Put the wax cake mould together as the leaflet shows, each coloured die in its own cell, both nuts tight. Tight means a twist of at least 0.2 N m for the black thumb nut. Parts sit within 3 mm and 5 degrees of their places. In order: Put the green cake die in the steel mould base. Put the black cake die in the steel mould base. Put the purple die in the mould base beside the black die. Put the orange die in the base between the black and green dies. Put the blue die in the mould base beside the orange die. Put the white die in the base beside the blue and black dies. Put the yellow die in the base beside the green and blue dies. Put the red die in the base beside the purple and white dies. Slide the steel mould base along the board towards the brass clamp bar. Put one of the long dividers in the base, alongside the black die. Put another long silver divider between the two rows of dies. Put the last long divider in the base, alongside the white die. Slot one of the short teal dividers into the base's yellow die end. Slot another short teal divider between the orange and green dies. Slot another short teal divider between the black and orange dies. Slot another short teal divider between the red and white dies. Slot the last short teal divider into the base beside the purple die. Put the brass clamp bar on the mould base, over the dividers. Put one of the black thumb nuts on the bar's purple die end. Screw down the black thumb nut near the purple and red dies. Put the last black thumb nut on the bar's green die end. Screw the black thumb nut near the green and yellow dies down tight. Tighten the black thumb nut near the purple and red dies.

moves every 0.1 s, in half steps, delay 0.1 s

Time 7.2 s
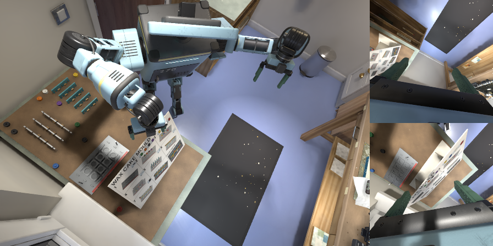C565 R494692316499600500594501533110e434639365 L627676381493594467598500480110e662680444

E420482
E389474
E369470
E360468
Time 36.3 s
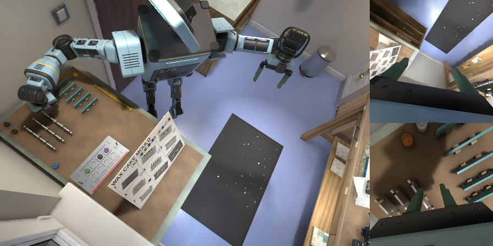C565 R362768374497598519578491562042e384719437 L627676381493594467598500480110e662680444

R432502547504534508500
R431504549503536510500
R430504546503534510500
R434508544503532510500
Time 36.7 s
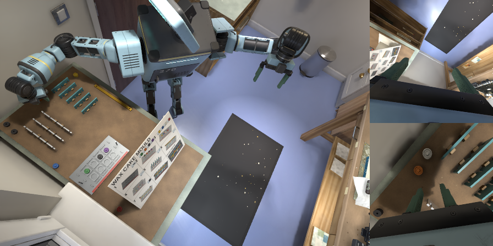C565 R347769384496597522592495539042e385719440 L627676381493594467598500480110e662680444

R446512535503526510500
R461516526503518507500
R480512515502510504500
R491506506
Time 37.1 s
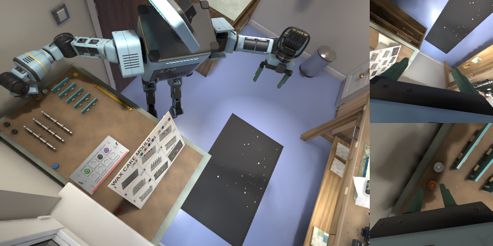C565 R337771392495597525598499522042e384718440 L627676381493594467598500480110e662680444

hold
R500500500500500500500
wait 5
R505516503
R510530507
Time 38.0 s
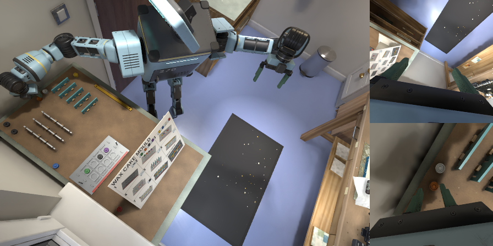C565 R336772392495597525598500521042e384718440 L627676381493594467598500480110e662680444

R508532506
R503526502
R502516501
hold
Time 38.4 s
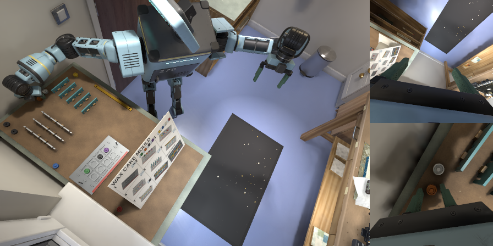C565 R338778393495597525598499521042e386721441 L627676381493594467598500480110e662680444

hold
R500500500499500502472
hold
hold
